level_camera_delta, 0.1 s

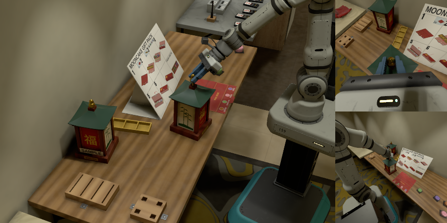R 111 973 1440, -69 70 -19, -27 0 96, 24. Base. Camera 1242, 0 62 78, 100 -1 0

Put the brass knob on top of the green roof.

R501502500500500500476 B500500500
